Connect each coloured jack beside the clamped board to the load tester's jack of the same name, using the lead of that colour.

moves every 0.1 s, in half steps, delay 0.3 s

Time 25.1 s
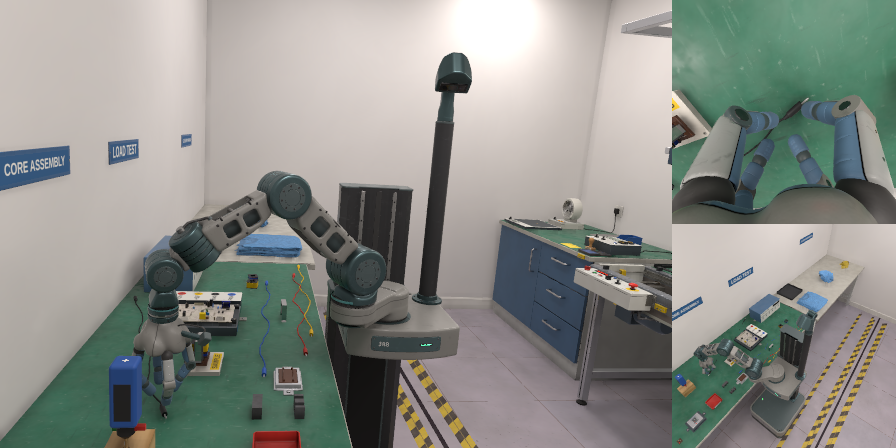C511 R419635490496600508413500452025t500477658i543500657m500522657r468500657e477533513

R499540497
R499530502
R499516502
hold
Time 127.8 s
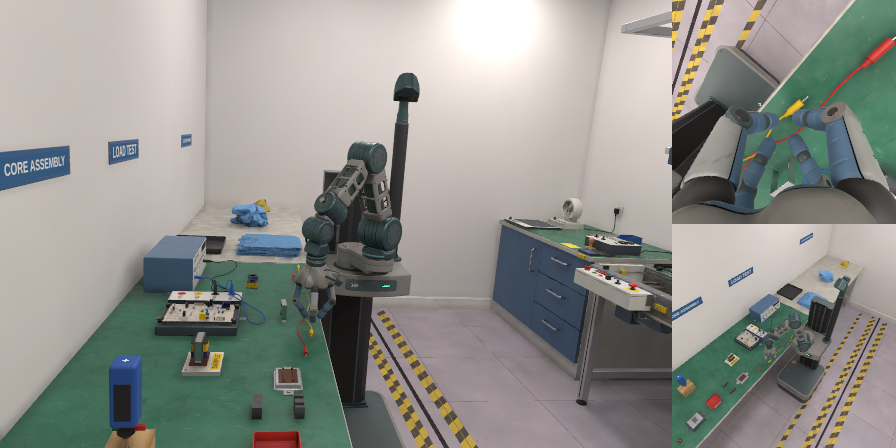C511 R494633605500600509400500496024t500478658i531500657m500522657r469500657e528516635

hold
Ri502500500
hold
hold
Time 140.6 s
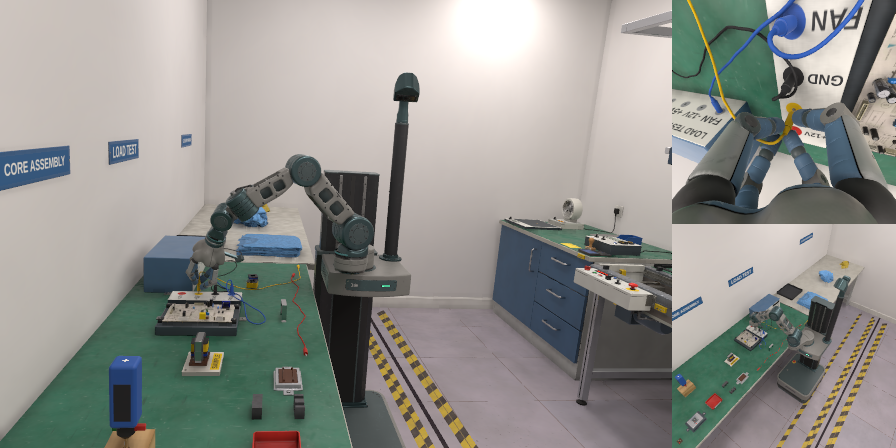C511 R397625643464588530436500423005t500488658i526500658m500512658r484500657e479529635

Ri495500500r506500500
Ri495500500r506500500
Ri499500500r507500499
Rr508500499
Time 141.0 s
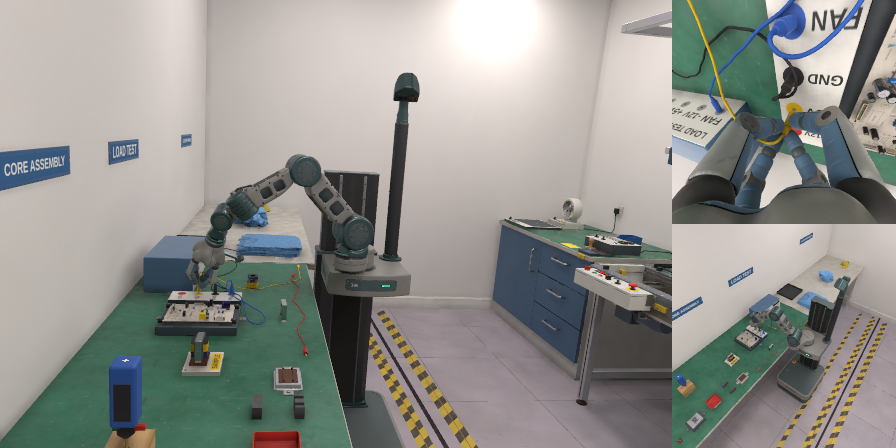C511 R397625643464588530436500423005t500488658i521500658m500512658r488500658e479529635

Rm500500499r509500498
Rt500504498i493500497m500494497r509500495
Rt500507497i489500496m500490496r512500493
Rm500490496r511500493
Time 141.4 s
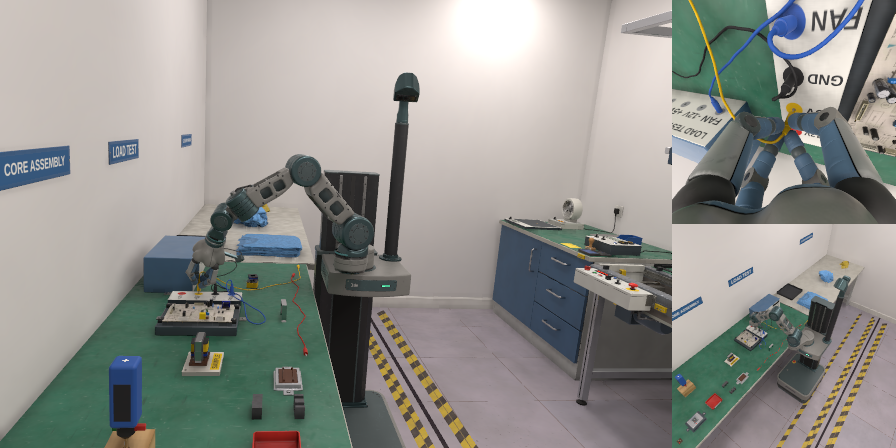C511 R397625643464588530436500423006t500487658i521500658m500513658r490500660e479529635

Rt500506497i489500495m500490495r511500493
R497500501t500507496i488500494m500489494r512500492
Ri487500494
hold
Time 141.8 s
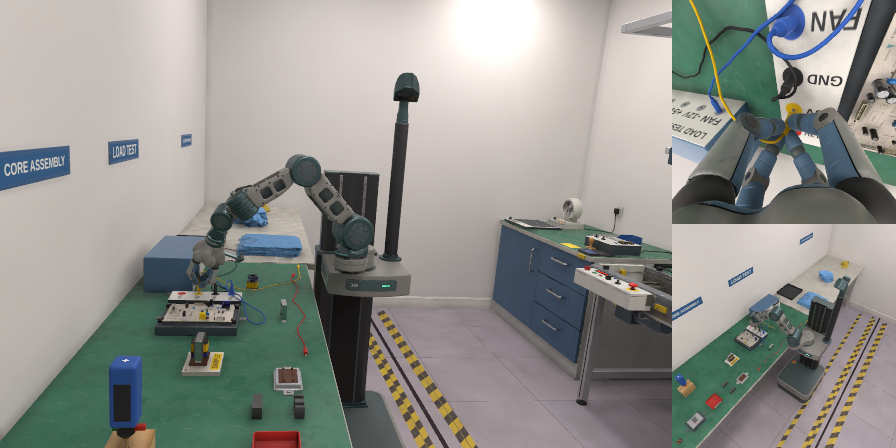C511 R398625643464588530436500423002t500489657i519500658m500511658r493500658e479529635

Rr512500493
hold
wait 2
R499502502
hold
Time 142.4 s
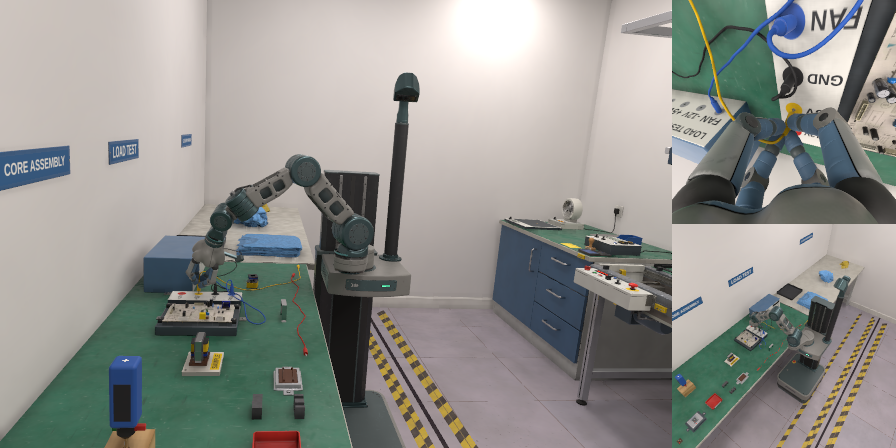C511 R397625643464588530436500423002t500490657i519500658m500510657r493500658e479529635

Rt500508496i485500493m500487493r514500492
Rt500509495i484500492m500485492r516500491
Ri483500492m500485491r517500490
hold
Rt500509495
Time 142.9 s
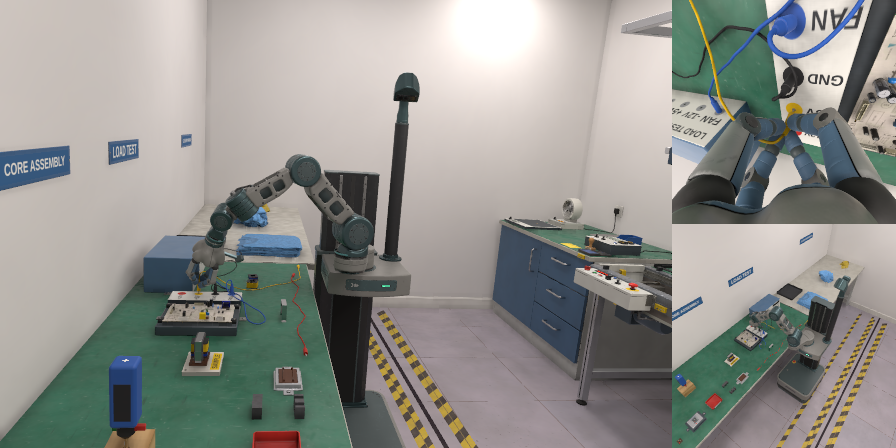C511 R397625643464588530436500423001t500490657i519500658m500510657r493500658e479529635

hold
hold
R497502501498500495500t500512493i478500488m500481488r521500486
R495502502497500490500t500519489i469500481m500471480r530500478
R495502502496500492500t500519488i468500480m500470479r531500477
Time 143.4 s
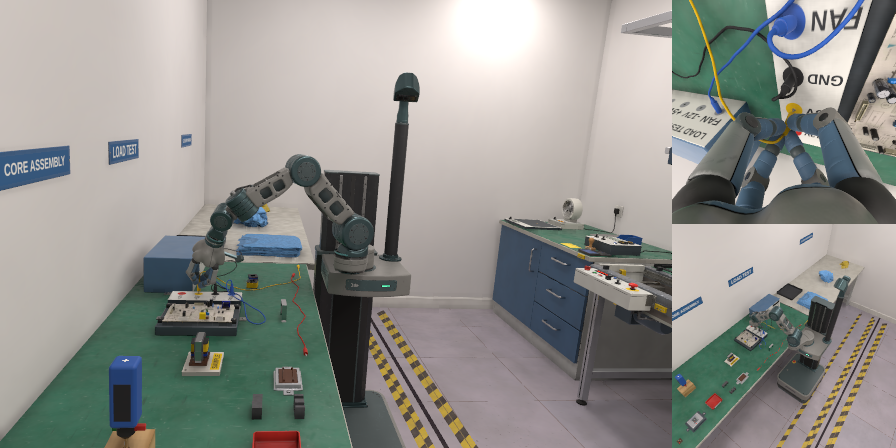C511 R397625643464588530436500423001t500490657i519500658m500510657r494500658e479529635

R497504501t500520488i467500479m500469478r532500476
R499508502t500520487i466500478m500469477r532500475
R499512502i465500477m500467476r533500474
R499516502t500521486i464500476m500466474r534500472
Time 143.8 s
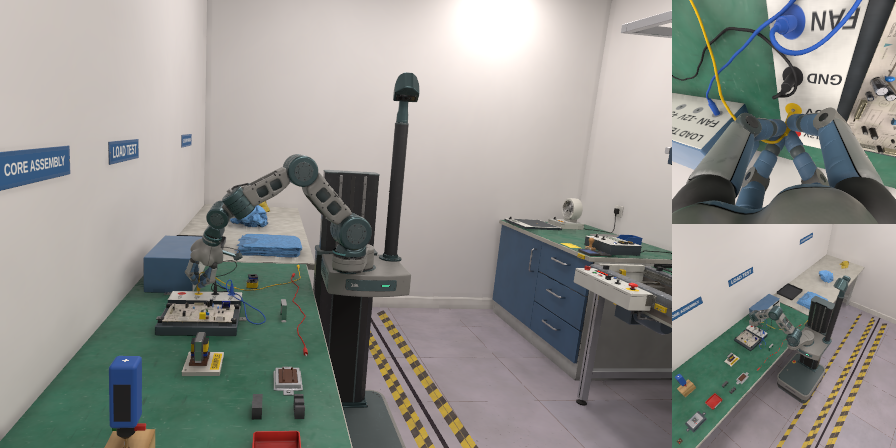C511 R397625643468591527436501423000t500491656i518500657m500510657r494500658e477529636

R500518504
R500522504t500522485i463500474m500465472r536500470
R500526504i462500473m500464471r537500469
R503530503t500523484i461500472m500463470r537500468
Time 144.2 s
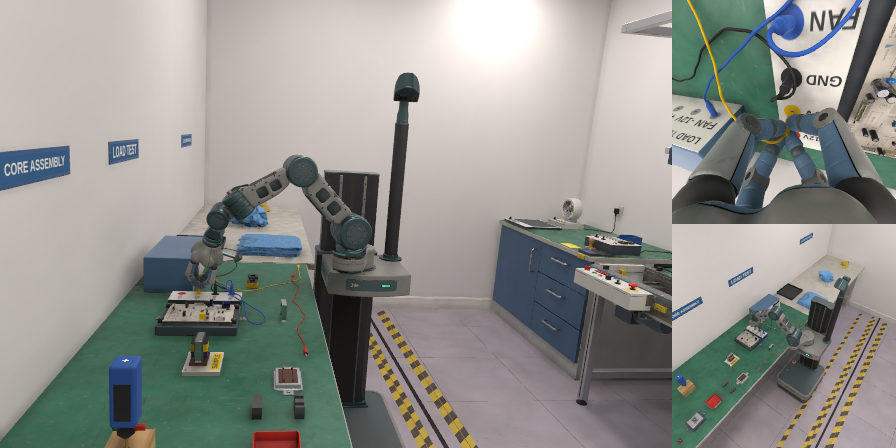C511 R397627643468591527436501423000t500492656i518500657m500510657r494500658e477530636

R503528503t500524483i460500471m500462469r538500467
R503532503i460500470m500461468r539500465
R503534503t500525482i459500469m500461467
R503536503i458500468m500460466r540500463
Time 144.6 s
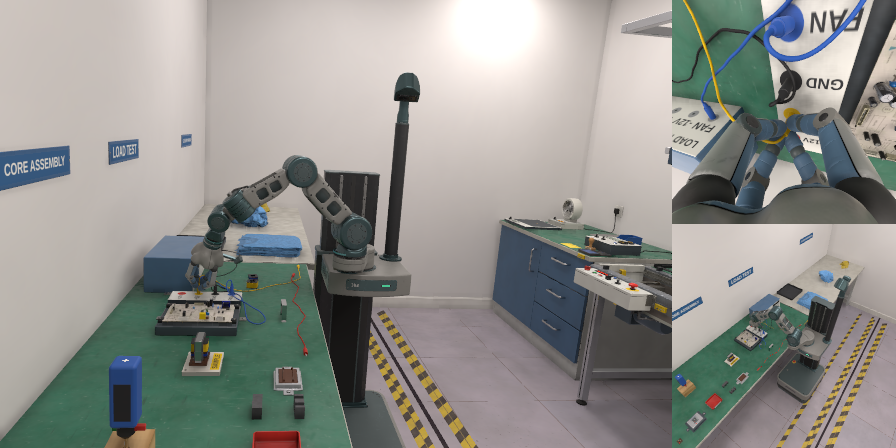C511 R397628644467590527436500423000t500492656i518500657m500510657r495500657e476530636

Rt500526481i458500467m500459465r541500462
R503536503504498495500i457500466m500458463r542500460
Rt500527480i456500465r542500460
Rt500527479i455500464m500457461r543500458
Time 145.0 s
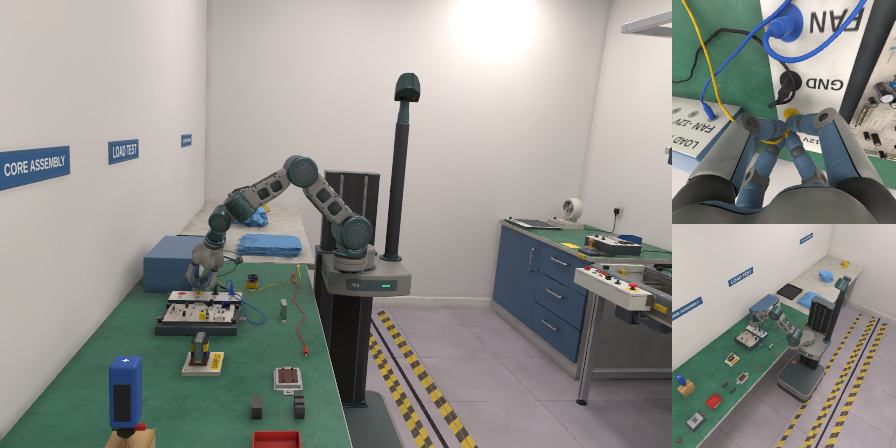C511 R397628644466590527436499423000t500492655i518500657m500510657r495500657e476530636

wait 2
R503534503
R501524503
R502512501
R500506500
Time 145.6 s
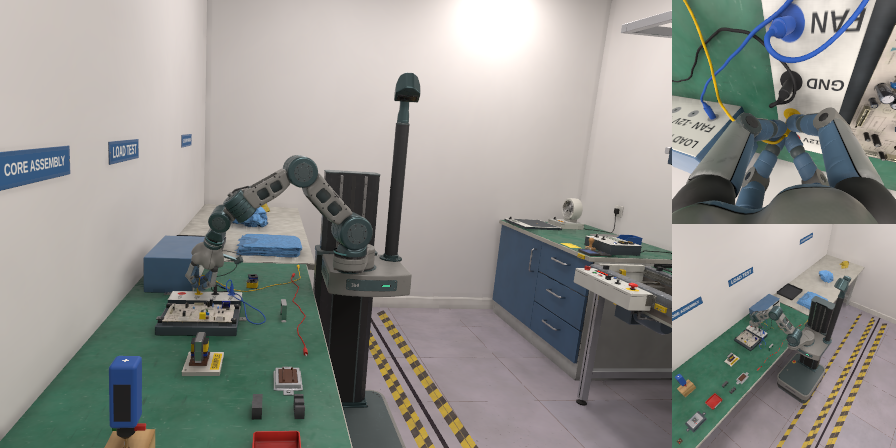C511 R397628644467590527437500422000t500492655i518500657m500510657r494500657e476530636

R500500500
R500498500
hold
R500498500
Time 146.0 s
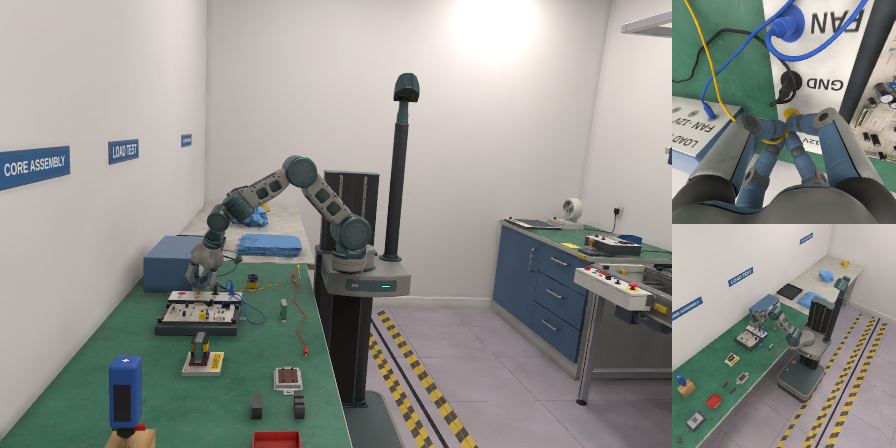C511 R397628644468591527437501422000t500492655i518500657m500510657r495500657e476530636

hold
hold
Rt500524482i458500468m500461466r539500464
Rt500510492i474500484m500478484r520500483
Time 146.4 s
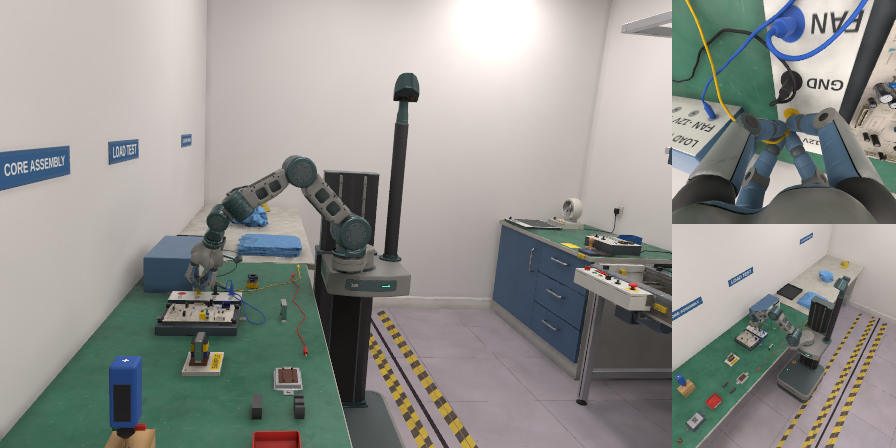C511 R397628644469591527437501422000t500492655i518500657m500510657r495500657e476530636

Rt500494500i495500497m500502497r495500497
Rt500487502i503500500m500511501r484500500
Rt500487503m500513502r483500501
Ri503500501m500511503r486500502
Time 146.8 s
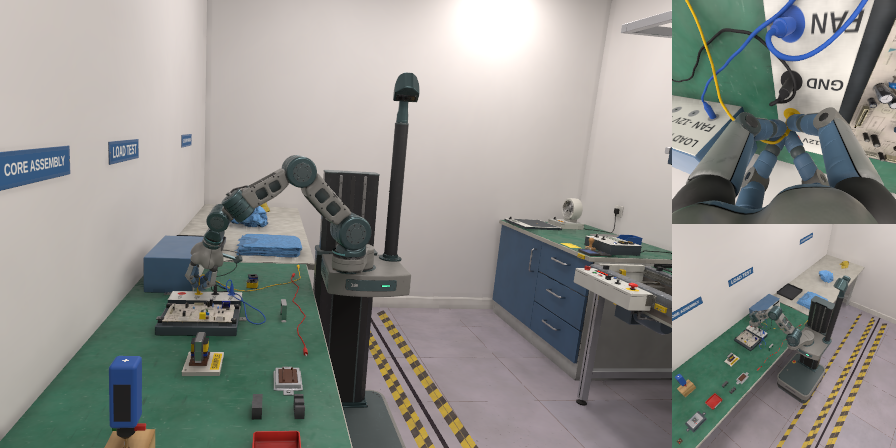C511 R397628644468591527437502422001t500490655i519500657m500510656r493500656e476530636

Rt500498501m500504501r495500501
Rt500501500r500500501
Ri499500500m500499500r502500500
Ri499500500
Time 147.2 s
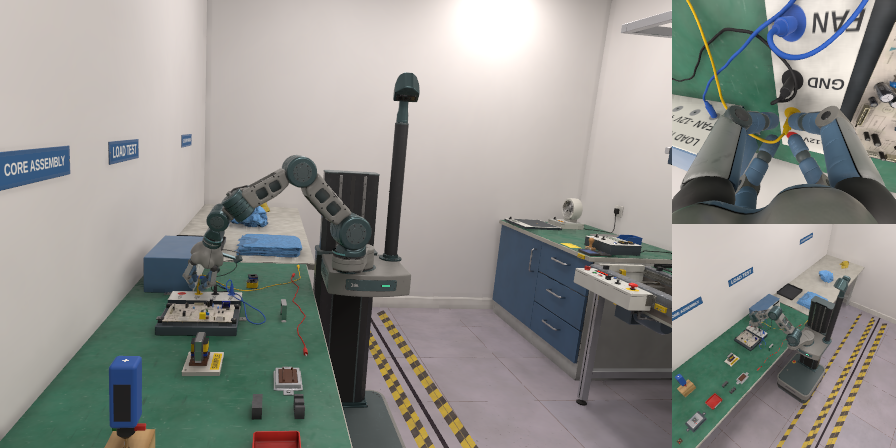C511 R397628644468591528437502422025t500478658i522500658m500522658r477500658e476530636

R501496498
R503488497
R506474496
R508460495
R507456494
R506464496
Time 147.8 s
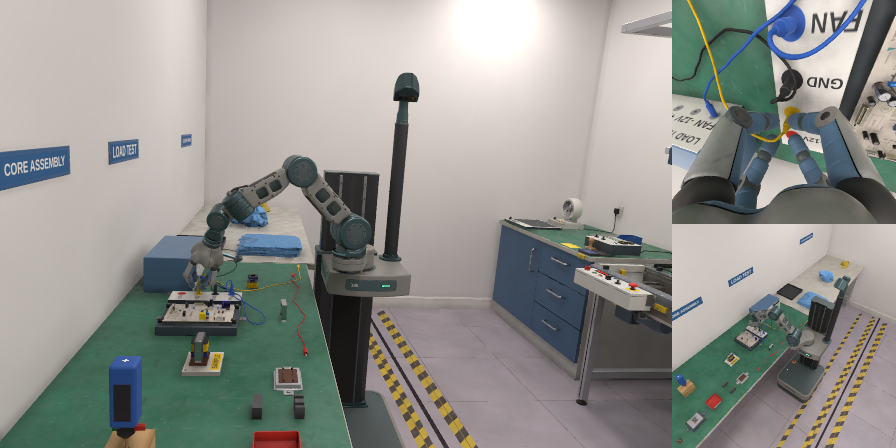C511 R397626643468591528437502422024t500479658i521500658m500521658r478500658e478529636

R505472498
R504474495
R504480495
R503490499
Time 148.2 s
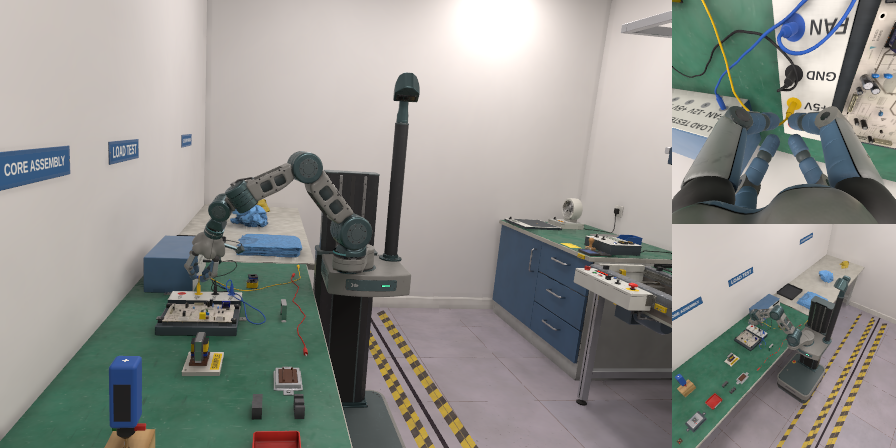C511 R399618642468591528437502422024t500479658i521500658m500521658r478500658e481526637

hold
hold
hold
R518494485498504499500
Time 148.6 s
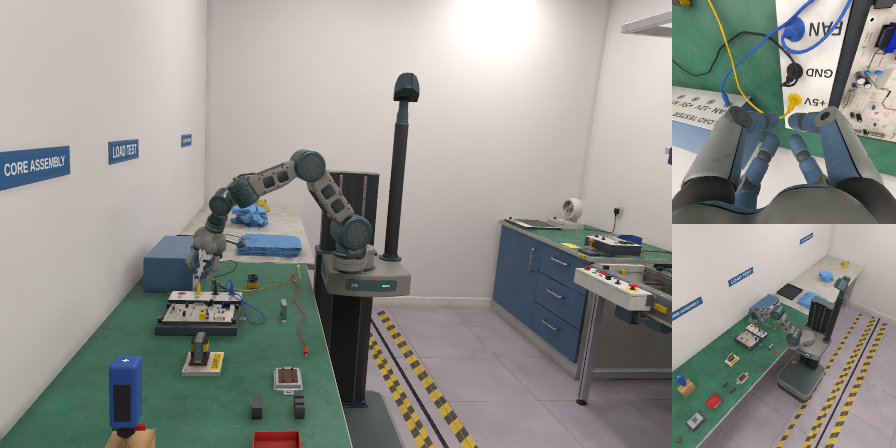C511 R400615642468591528437502422024t500479658i521500658m500521658r478500658e482525637

R540488468496508499500
R567492446494512498500
R586500434494514498500
R598506425493520495500
R602510420489524494500
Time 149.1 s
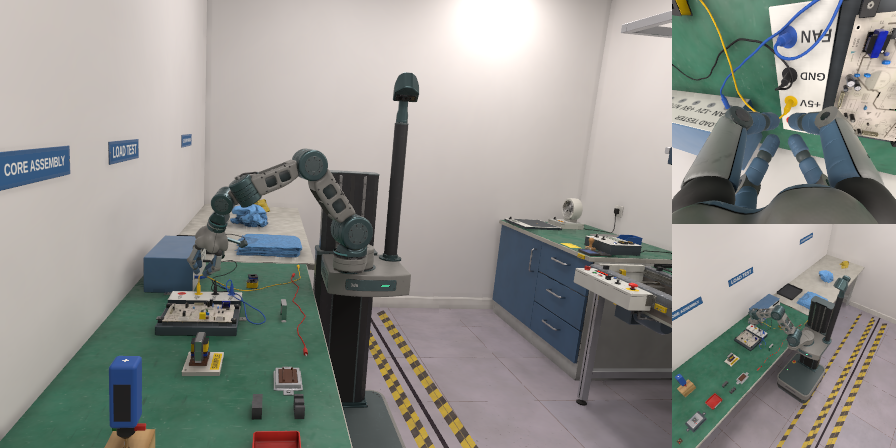C511 R405613637470591527434501425024t500479658i521500658m500521658r478500658e488523635

R602516420488526493500
R604518421488528493500e551506476
R604518421488528491500
R604520419488530491500
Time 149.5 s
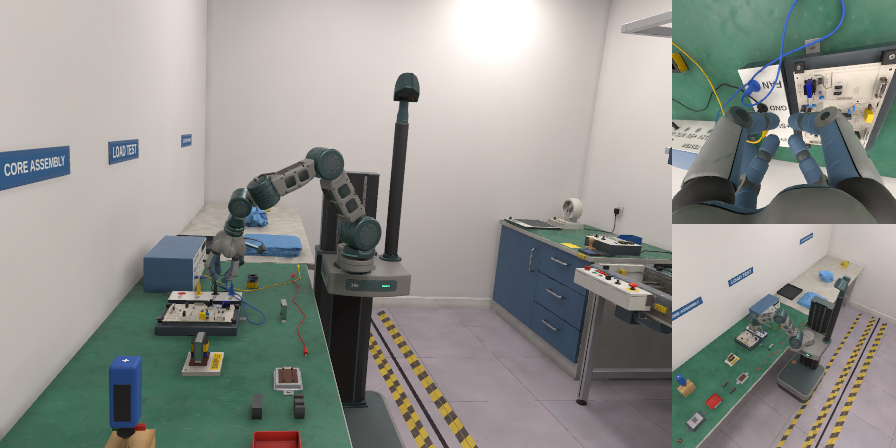C511 R425615621476594525424498435024t500479658i521500658m500521658r478500658e500522630

R602520420488530493500
R602522420486530493500
R601524422486530493500
R601526422488528493500
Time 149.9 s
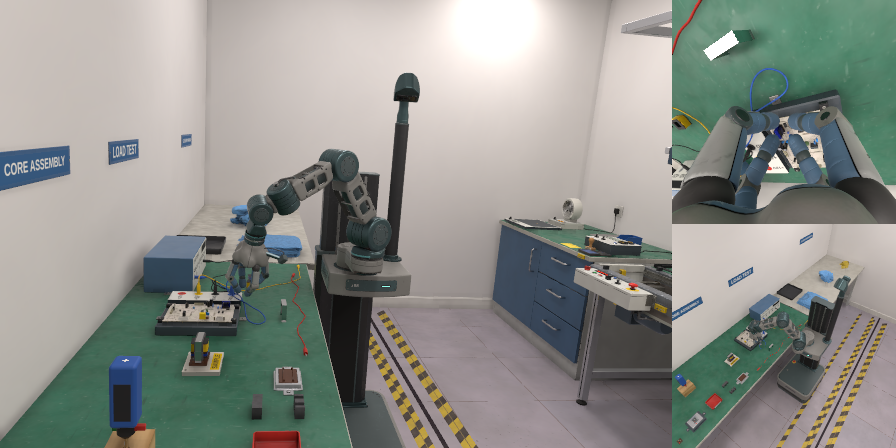C511 R447619605486597522412497453024t500479658i521500658m500521658r478500658e510523625

R601528422488526493500
R599530421489524494500
R590532429491520495500
R578532437491514497500
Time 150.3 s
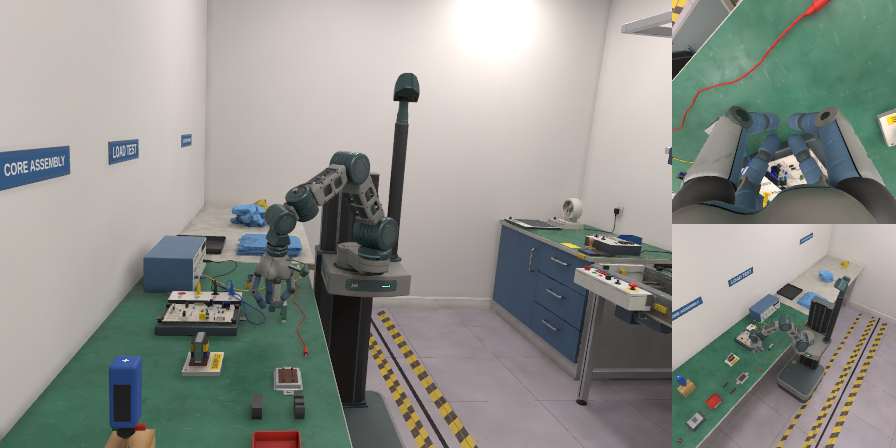C511 R469624588493599515404498472024t500479658i521500658m500521658r478500658e518525622

R557530455492510497500
R536524471494506498500
R516516487
R506506496498502499500
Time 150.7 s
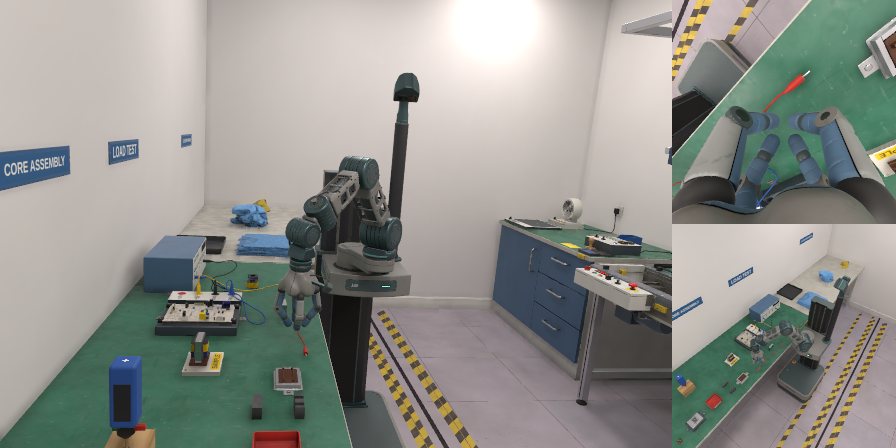C511 R487631574498599510401499485024t500479658i521500658m500521658r478500658e523528617

hold
R498500499500500500500
hold
hold
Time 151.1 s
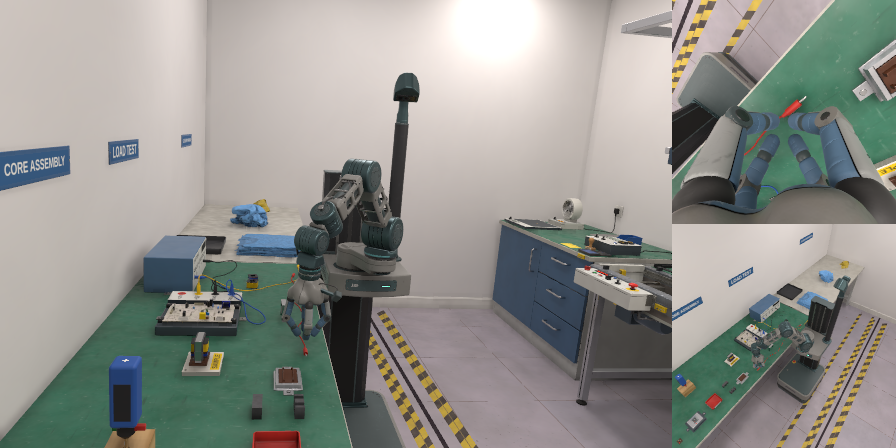C511 R491634571499600509401500488024t500479658i521500658m500521658r478500658e524529616

Rt500499500i508500499m500501500r491500500
hold
Ri508500499r491500500
Ri511500500r495500500
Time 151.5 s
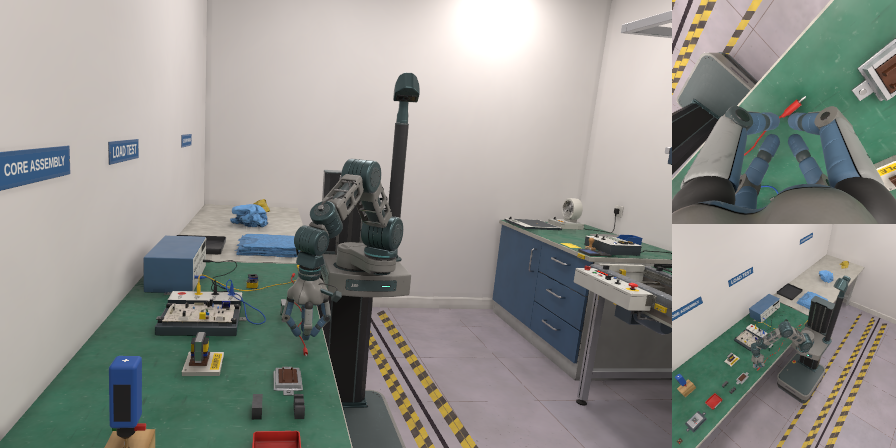C511 R490634571499600509401500487024t500479658i522500657m500521658r477500658e524529616

Ri512500501
Ri512500501
hold
Ri505500500
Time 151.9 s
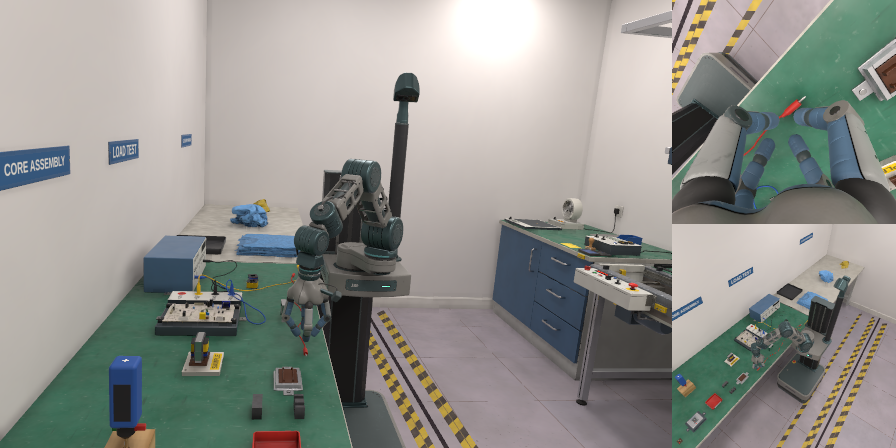C511 R490634571499600509401500487025t500478658i535500657m500522658r468500658e524529616

hold
hold
R500518500
R500534500500498500500
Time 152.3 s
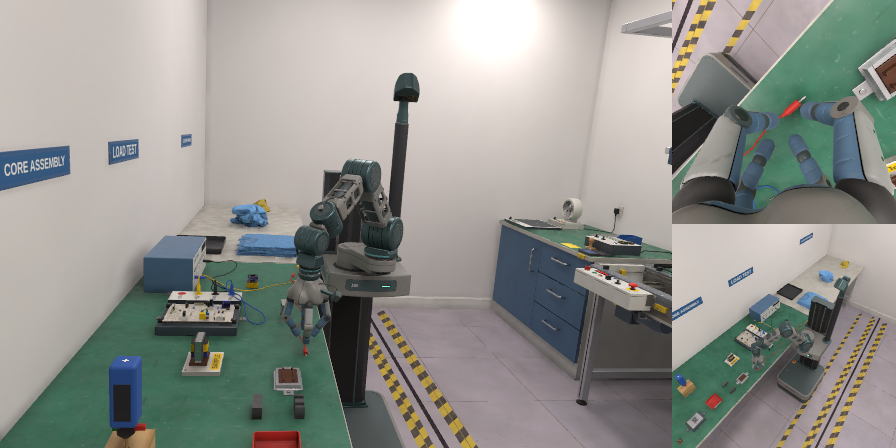C511 R490634571499600509401500487025t500478658i543500658m500522658r468500658e524529616

R500540500
R500536500500498500500
R500528500
R500520500
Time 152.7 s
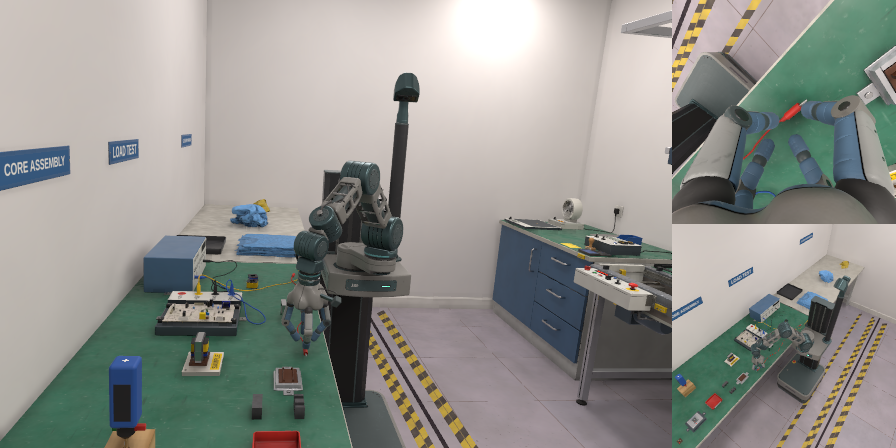C511 R490639571499600509401500486025t500478658i543500657m500522658r468500658e522531614

hold
R501506503
hold
hold
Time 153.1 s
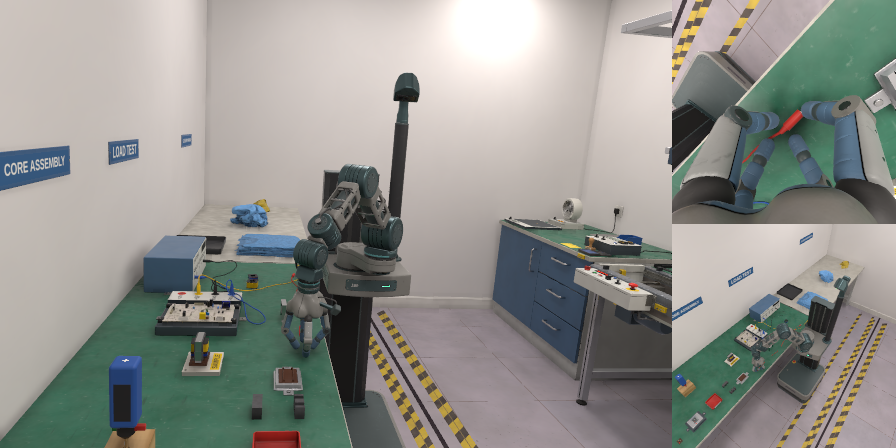C511 R490643571499600509401500486025t500478658i544500657m500522658r468500657e521533612

Rt500504501m500497500
hold
hold
Rt500504500m500497500
Rt500505499
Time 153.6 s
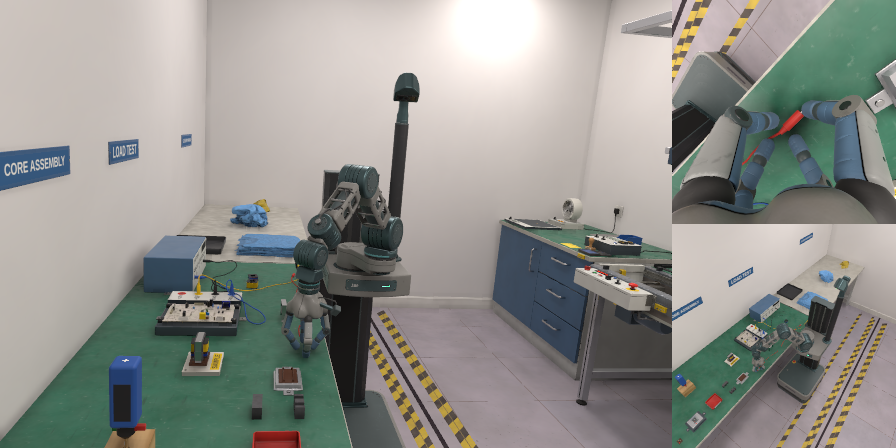C511 R490643571499600508401500486022t500480658i544500657m500521658r468500657e522533612

Rt500505499m500497500
Rt500504499m500497500
Rm500497500
Rt500504499m500497500
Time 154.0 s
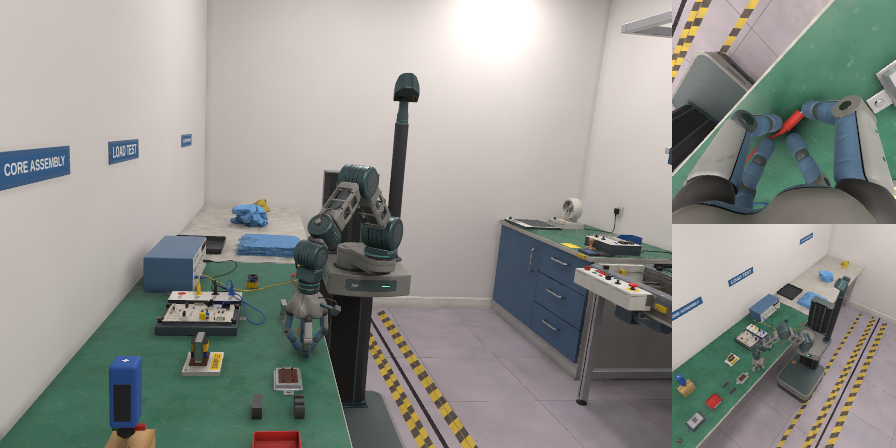C511 R490643571499600508401500486014t500485658i544500657m500518658r468500657e522533612

Rt500505499m500496499
Rt500505499m500496499
Rm500495498
Rt500502499
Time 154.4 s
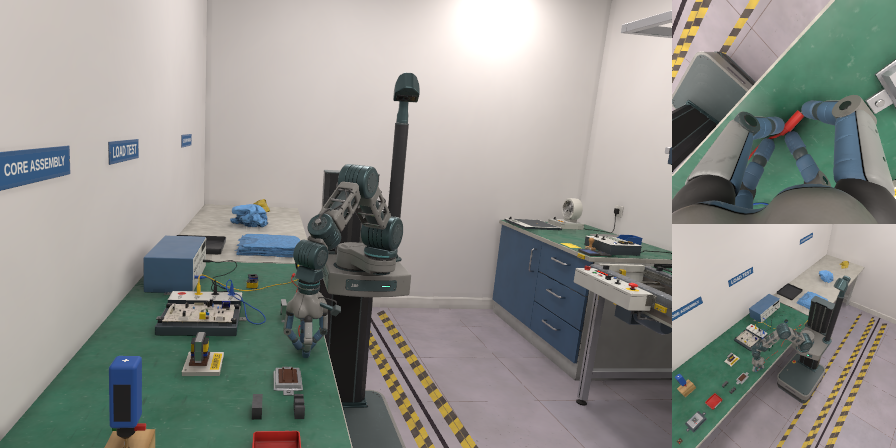C511 R490643571499600508401500486007t500488658i544500657m500514658r468500657e522533612

Rt500499499m500495498
Rt500496499m500494497
Rm500494497
Rt500497500m500494497
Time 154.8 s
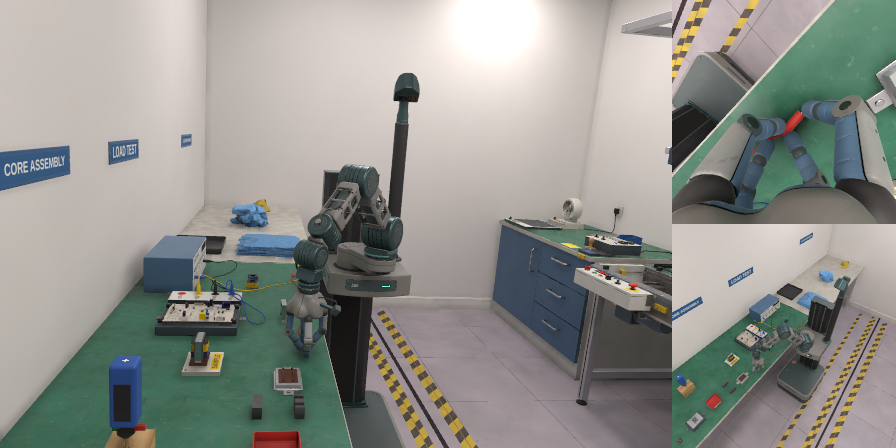C511 R490643571499600508401500486004t500489658i544500657m500513658r468500657e522533612

Rt500500501
Rt500503500m500495498
hold
hold
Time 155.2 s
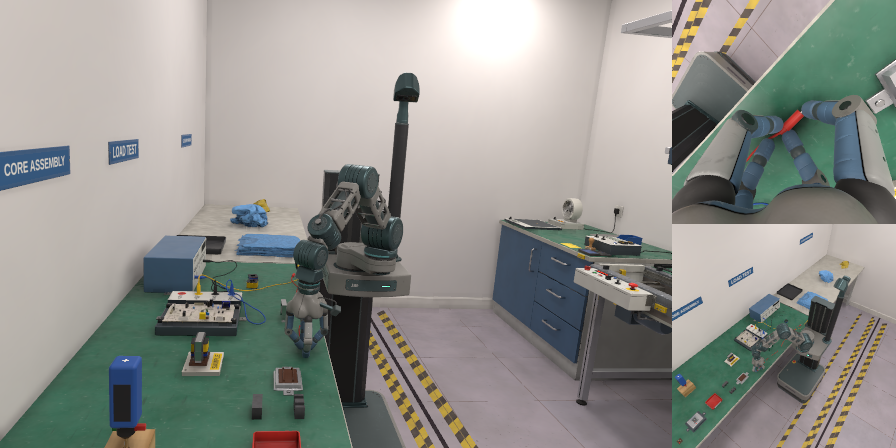C511 R490643571499600508401500486005t500484658i544500657m500509656r468500657e522533612

Rt500504499
Rt500506498m500495498
Rt500507498
Rt500507497
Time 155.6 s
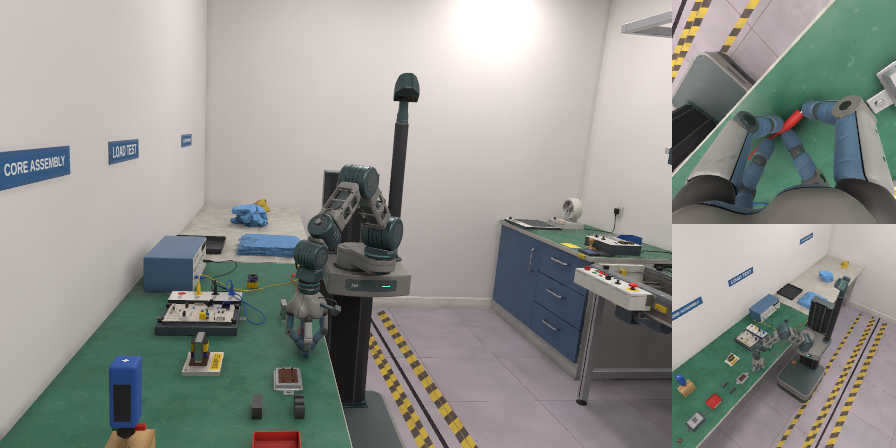C511 R491643571499600508401500486004t500485658i544500657m500509656r468500657e522533612

Rt500507497m500494497
R499502502t500507496
R500490500
R500478500
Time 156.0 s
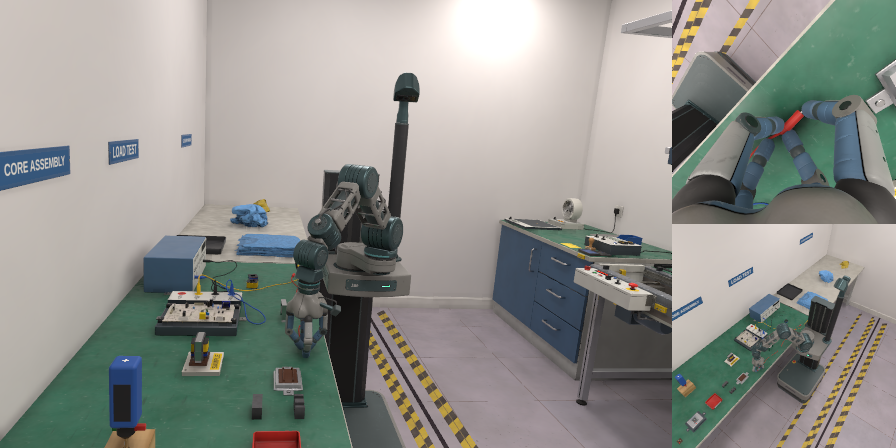C511 R490643571499600508401500486003t500488658i544500657m500510657r468500657e522533612

R500464500t500499500
R500460500t500498500
R500472500t500498500
Rm500495497
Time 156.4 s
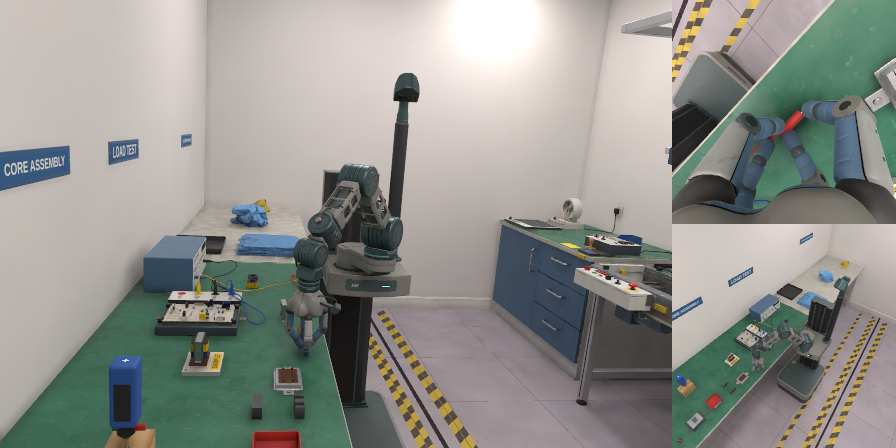C511 R490640571499600509401500486003t500489657i544500657m500511657r468500657e522531614

Rt500503499
Rt500507498m500496498
hold
R499484504
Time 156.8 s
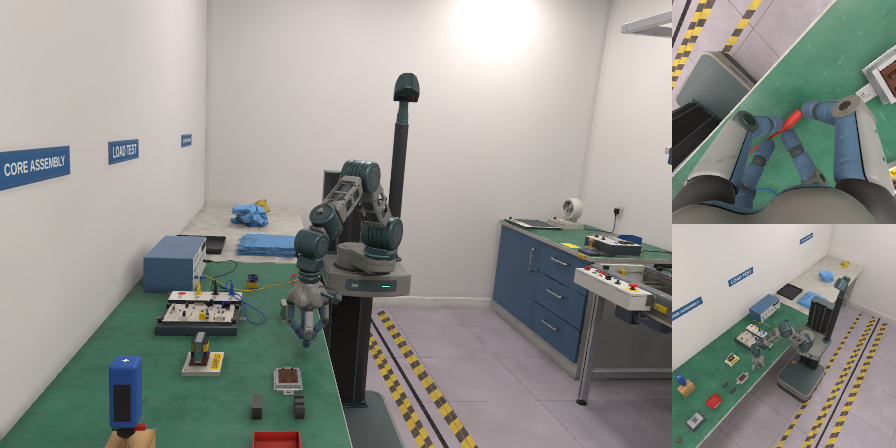C511 R491636571499600509401500486004t500484659i544500657m500508656r468500657e523529615

R500460513t500502499
R498434533t500502498
R498418559t500503497
R497412578t500505497
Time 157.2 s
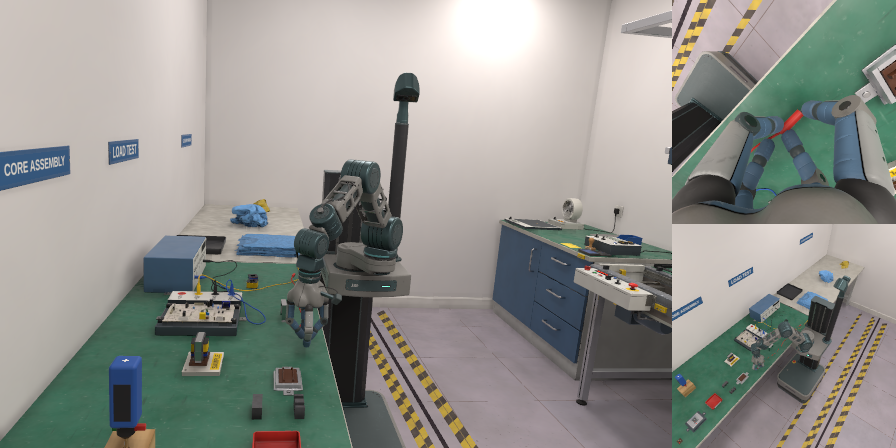C511 R490634572499600509401500486003t500487659i544500657m500509657r468500657e524527617

R497412590t500506497
R496418599503500499500t500507497
R494424604504498500500
R493430606506496500500
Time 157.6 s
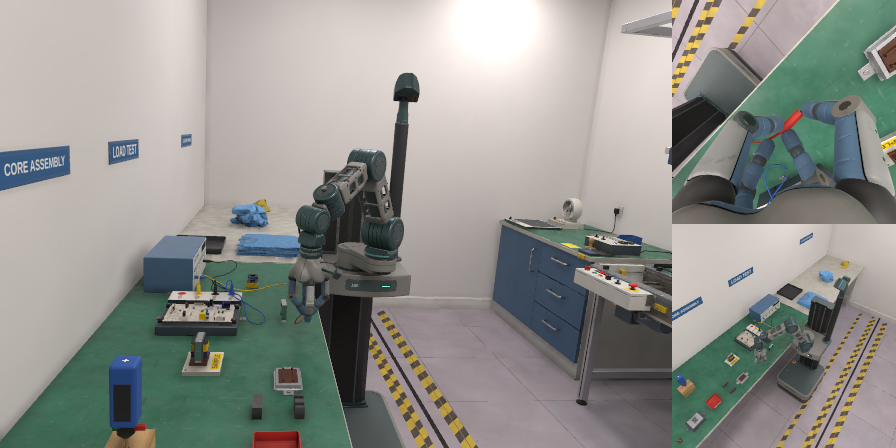C511 R490617584498600508401499486003t500486658i544500657m500509656r468500657e531517632

R492434608508494503500
R491436612508494503500
R488438613508494503500
R484442613509492503500
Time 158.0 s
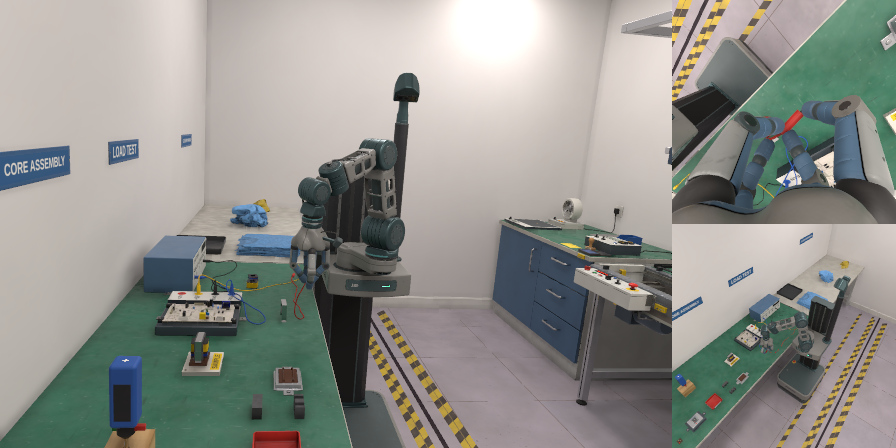C511 R489601605498600510401499484003t500488657i544500657m500510657r468500657e541512648

R480444612513488505500
R474446610515486506500
R466448609515484506500
R453450604517484506500
